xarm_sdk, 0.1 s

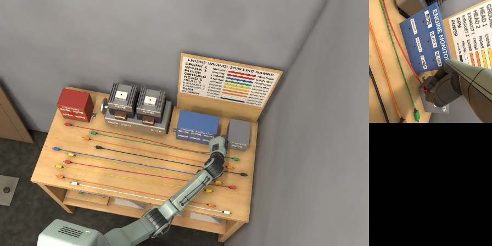R 767 -324 74, 35 -44 -83, 86 49 10, 0, tips 16 42 148, 22 67 150, 8 54 77, -14 51 68. Base. Camera 36 -247 1746, 43 8 -90, 30 -95 6
arm.set_servo_cartesian([766.7, -323.9, 74.2, 173.0, 33.5, 115.9])
arm.set_gripper_position(0)
arm.move_thumb(15.6, 41.6, 148.2)
arm.move_index(21.8, 67.4, 149.5)
arm.move_middle(8.2, 53.8, 77.0)
arm.move_ring(-13.6, 51.3, 68.0)
base.move(0.0, 0.0, 0.0)

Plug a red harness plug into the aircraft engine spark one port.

arm.set_servo_cartesian([748.1, -310.6, 103.3, 173.6, 21.7, 116.2])
arm.move_thumb(24.6, 77.6, 132.2)
arm.move_index(28.8, 34.4, 132.5)
arm.move_middle(8.2, 53.8, 76.0)
arm.move_ring(-13.6, 51.2, 68.1)
